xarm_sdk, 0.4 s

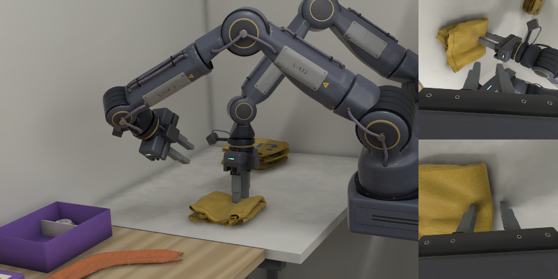R 469 73 798, 0 11 -99, 3 -99 -11, 40. L 521 242 953, -25 -74 -62, 1 -65 76, 26. Base. Camera -307 1589 1362, 48 -85 -23, -87 -48 -5
right.set_servo_cartesian([468.6, 72.7, 798.3, -173.5, -0.1, 1.5])
right.set_gripper_position(309)
left.set_servo_cartesian([520.6, 242.3, 953.0, 129.2, 9.8, -10.9])
left.set_gripper_position(204)
base.move(0.0, 0.0, 0.0)

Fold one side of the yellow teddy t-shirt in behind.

right.set_servo_cartesian([467.6, 75.7, 795.4, -174.2, 0.1, 1.5])
right.set_gripper_position(235)
left.set_servo_cartesian([520.6, 242.5, 953.0, 129.2, 9.8, -10.9])
